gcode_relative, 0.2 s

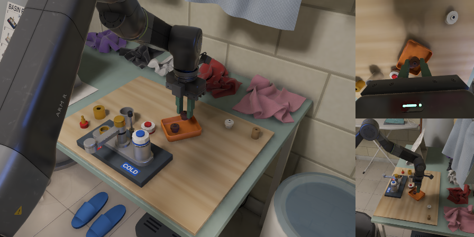R 680 178 82, -1 0 -100, 6 -100 0, 27. Base. Camera 119 -284 619, 59 52 -61, 66 -75 1

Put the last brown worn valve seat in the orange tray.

G91 G1 X1.6 Y-0.9 Z-1.9 A0.0 B0.0 C0.0 S19.2
